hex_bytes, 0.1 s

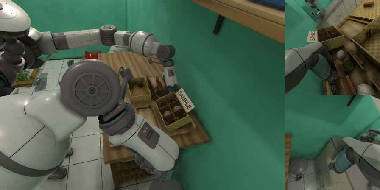R 42 375 155, 0 100 0, 89 0 -46, 4, tips 21 40 153, 24 76 154, 9 54 93. L 201 612 702, 16 99 4, -23 -1 97, 26, tips 22 -26 153, 22 -90 154, 9 -54 93. Base. Camera 649, 4 67 74, 100 -6 0

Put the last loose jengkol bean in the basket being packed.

800800800800800800F6780080080080080080080080080080680280C800800800C97800800800800800800800800800800800800
